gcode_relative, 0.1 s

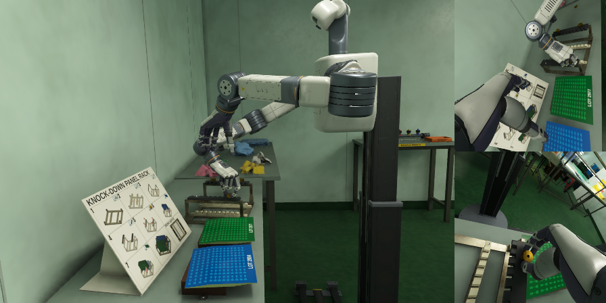R 479 39 955, 1 -1 -100, -90 44 -1, 18, tips 15 29 124, 24 63 125, 6 62 125, -10 43 56, -22 42 51. L 476 294 1174, 0 -1 -100, -64 77 -1, 96, tips 15 12 123, 21 -106 124, 4 -106 125, -13 -107 122, -28 -104 102. Base. Camera 357 1312 1336, 10 -98 -16, -99 -9 -5

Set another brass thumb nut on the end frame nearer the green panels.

T1 G91 G1 X0.7 Y0.3 Z-0.2 A-0.2 B0.1 C-12.6 S3.2
